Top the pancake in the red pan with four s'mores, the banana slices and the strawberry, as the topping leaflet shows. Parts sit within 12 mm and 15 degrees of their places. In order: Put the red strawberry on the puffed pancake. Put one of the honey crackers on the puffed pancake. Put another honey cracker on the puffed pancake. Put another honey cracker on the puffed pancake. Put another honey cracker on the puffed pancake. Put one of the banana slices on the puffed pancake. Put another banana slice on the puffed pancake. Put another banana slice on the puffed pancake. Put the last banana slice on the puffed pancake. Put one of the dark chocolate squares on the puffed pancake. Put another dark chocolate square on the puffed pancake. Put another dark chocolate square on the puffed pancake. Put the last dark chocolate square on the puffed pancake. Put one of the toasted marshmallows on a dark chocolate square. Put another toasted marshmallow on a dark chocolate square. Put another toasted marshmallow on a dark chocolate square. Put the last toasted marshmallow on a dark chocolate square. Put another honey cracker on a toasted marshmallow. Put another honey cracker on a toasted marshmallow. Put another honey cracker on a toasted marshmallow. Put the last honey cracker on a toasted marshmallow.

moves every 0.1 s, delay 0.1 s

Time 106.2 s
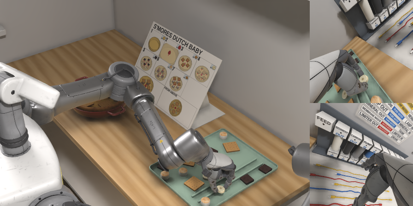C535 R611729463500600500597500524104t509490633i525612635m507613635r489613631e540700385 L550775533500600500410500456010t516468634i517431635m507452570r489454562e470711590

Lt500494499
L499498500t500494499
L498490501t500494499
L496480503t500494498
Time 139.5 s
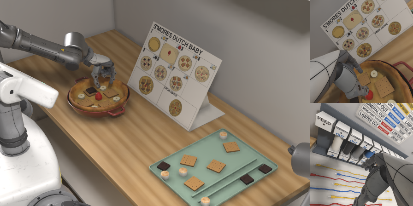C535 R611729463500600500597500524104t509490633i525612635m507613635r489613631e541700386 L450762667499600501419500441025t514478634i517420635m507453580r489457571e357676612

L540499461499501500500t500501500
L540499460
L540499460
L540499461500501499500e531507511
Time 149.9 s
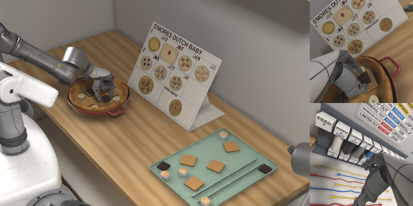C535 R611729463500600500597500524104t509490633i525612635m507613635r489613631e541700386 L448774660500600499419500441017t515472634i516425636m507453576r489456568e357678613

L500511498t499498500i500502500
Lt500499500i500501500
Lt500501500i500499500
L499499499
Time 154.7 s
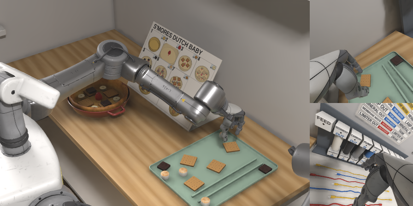C535 R611729463500600500597500524104t509490633i525612635m507613635r489613631e540700385 L567763581499600499425499434026t514479634i516419635m507453580r489457571e462696599

L545506470e542513448
L543510470501499499500e538516442
L536516475e531520444
L528522481
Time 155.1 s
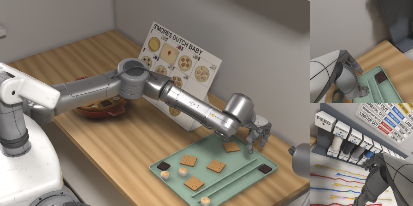C535 R611729463500600500597500524104t509490633i525612635m507613635r489613631e540700385 L587766568498600500426498433026t514479634i516419635m507453580r489457571e479701578

L515522490
L505518497
L499510502500500498500
hold
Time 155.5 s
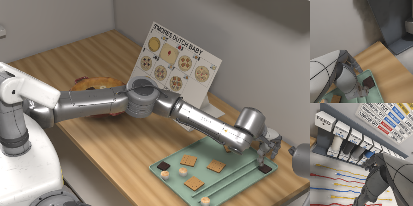C535 R611729463500600500597500524104t509490633i525612635m507613635r489613631e540699385 L593775564499600500426499433026t514479634i516419635m507453580r489457571e486708563

hold
hold
L498499500
hold
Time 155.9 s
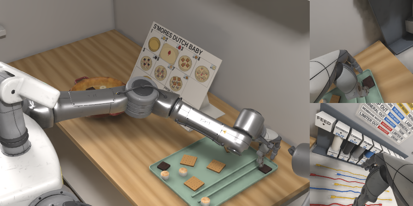C535 R611729463500600500597500524104t509490633i525612635m507613635r489613631e540699385 L593775565500600500426500433026t514479634i516419635m507453580r489457571e486709564

L497499501
hold
hold
L497498501
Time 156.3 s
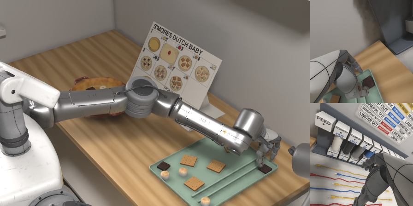C535 R611729463500600500597500524104t509490633i525612635m507613635r489613631e540699385 L593776565500600500426500433026t514479634i516419635m507453580r489457571e485709564

hold
hold
L497505500500499500500
L497511500500498500500
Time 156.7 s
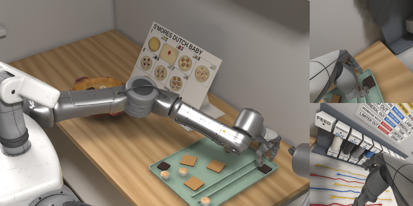C535 R611729463500600500597500524104t509490633i525612635m507613635r489613631e540699385 L593775565500600500426500433026t514479634i516419635m507453580r489457571e485709565

L498515500500498500500
L498514500
L497511500
L497507501
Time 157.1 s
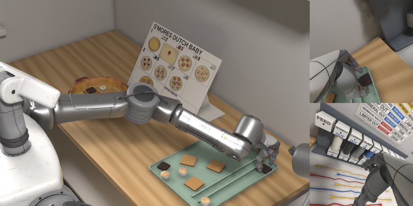C535 R611729463500600500597500524104t509490633i525612635m507613635r489613631e540699385 L593782565499600500427499431026t514479634i516419635m507453580r489457571e486713562

hold
hold
Lt500499500i500502500
Lt501495500i500505500
hold
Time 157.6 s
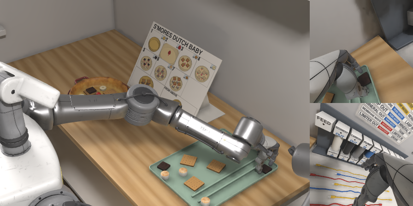C535 R611729463500600500597500524104t509490633i525612635m507613635r489613631e540699385 L593783565500600500427500431025t514478634i516420635m507453580r489457571e486715561

Li500505500
Lt501497500i500506500
Li500506500
Lt500497501i500506500
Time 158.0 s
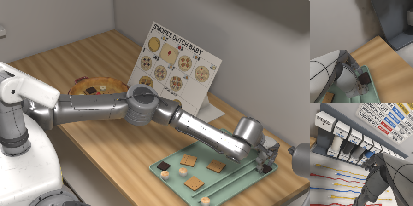C535 R611729463500600500597500524104t509490633i525612635m507613635r489613631e540699385 L593783565500600500427500431018t515473634i516425636m507453580r489457571e486715561

Lt500499500i500504499
Lm500500498r500500499
L497499500t500498499m500500497r500499498
L497497500r500499497
L497494500m500500498
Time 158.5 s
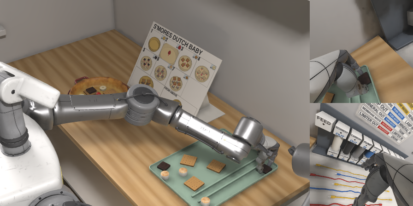C535 R611729463500600500597500524104t509490633i525612635m507613635r489613631e540699385 L593783565500600500427500431018t515474634i516427635m507453578r489456569e486714562

L498491501
L498488501
L497486501
L497485500
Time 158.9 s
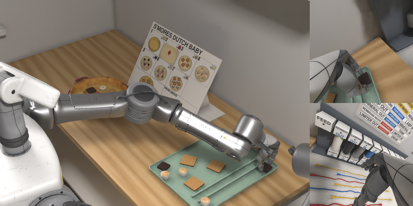C535 R611729463500600500597500524104t509490633i525612635m507613635r489613631e540699385 L593780565500600500427500431018t515474634i516427635m507453576r489456568e486712563

L498486500
L498491500
hold
hold
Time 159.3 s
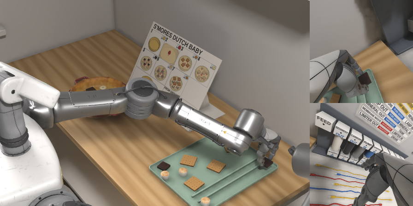C535 R611729463500600500597500524104t509490633i525612635m507613635r489613631e540699385 L593775565499600500427500431018t515474634i516427635m507453576r489456568e486710564

L497488501e501493498
L494478502e500485505
L481472510500499500500
L466472518500498500500
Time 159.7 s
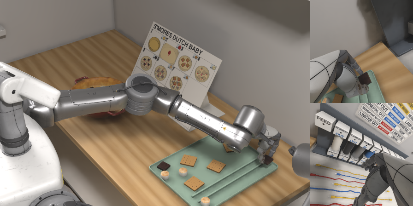C535 R611729463499600500597500524104t509490633i525612635m507613635r489613631e540700385 L592771565500600500427500431018t515474634i516427635m507453576r489456568e485706566

L455479525500495500500
L450489527499491500500e471486544
L449496528499488501500
L450498529499486502500
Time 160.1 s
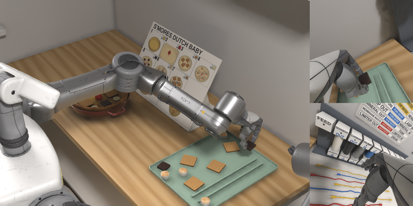C535 R611729463500600500597500524104t509490633i525612635m507613635r489613631e540700385 L575763574501600501433501426018t515474634i516427635m507453576r489456568e473698587

L451500531499485502500
L452500533500485501500e471496528
L453500535500485501500e473495524
L454500536500485502500e471496523
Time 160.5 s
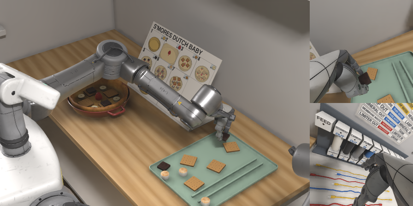C535 R611729463499600500597501524104t509490633i525612635m507613635r489613631e540700385 L555762586501600500449501414018t515474634i516427635m507453576r489456568e460695601

L455500537499485502500e471498521
L455499537500485501500e470499520
L456500538500485501500e470498518
L456500539500485501500e470496516
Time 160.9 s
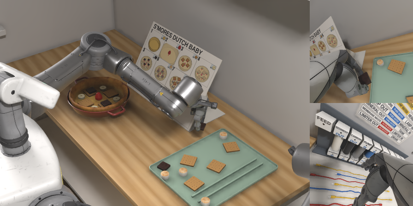C535 R611729463499600500597500524104t509490633i525612635m507613635r489613631e540700385 L536762601501600500469501405018t515474634i516427635m507453576r489456568e446693611

L456500539500485501500
L457500539500485501500
L458500540500485501500
L458500540500485501500e471496510
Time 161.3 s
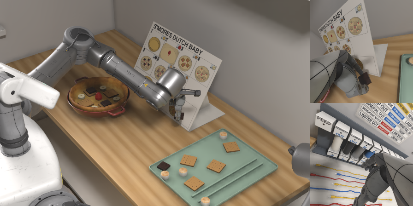C535 R611729463500600500597500524104t509490633i525612635m507613635r489613631e540700385 L518762618501600500490500400018t515474634i516427635m507453576r489456568e431692618

L458500540500485501500e472494508
L458499539500485501500
L458499539500485501500
L459499539500485500500
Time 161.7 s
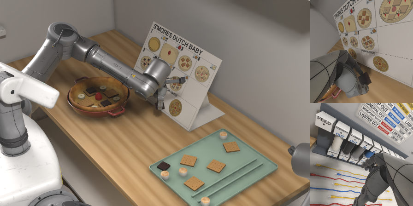C535 R611729463500600500597500524104t509490633i525612635m507613635r489613631e540700385 L500763634500600500513500401018t515474634i516427635m507453576r489456568e417690622

L459500539500485500500
L459499539501486500500e479495502
L459499539501486501500
L459499539500485500500
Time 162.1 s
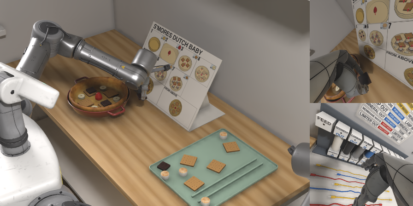C535 R611729463500600500597500524104t509490633i525612635m507613635r489613631e540700385 L483763651500600500534500406018t515474634i516427635m507453576r489456568e404688623

L459501539500485500500
L459502538500487500500
L460505537501490501500
L463508535501492501500
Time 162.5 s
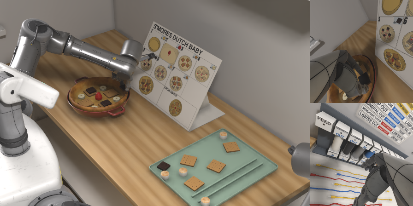C535 R611729463500600500597500524104t509490633i525612635m507613635r489613631e540700385 L465763668500600499553499415018t515474634i516427635m507453576r489456568e395688624

L469515529e492503500
L477521521
L487524511501500500500
L495523503
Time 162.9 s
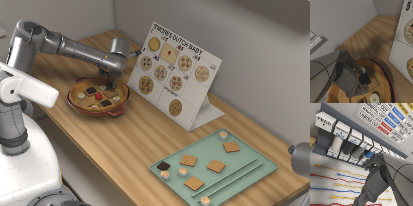C535 R611729463500600500597500524104t509490633i525612635m507613635r489613631e540700385 L452770680499600499559500419018t515474634i516427635m507453576r489456568e390689624

L499517499
L500511498i501502500
L500505498t500499500i500501500
Lt500501500i500499500
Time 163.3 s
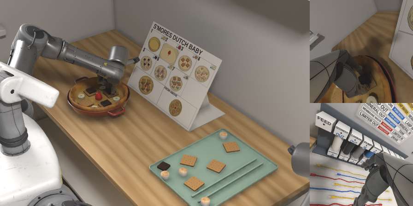C535 R611729463500600500597500524104t509490633i525612635m507613635r489613631e540700385 L451778681499600500559500419018t515474634i516427636m507453576r489456568e391693624

L499499499
Lt500502500i500499500
Li500499500
Lt500503500i500497500
Li500496500m500500502r500500501
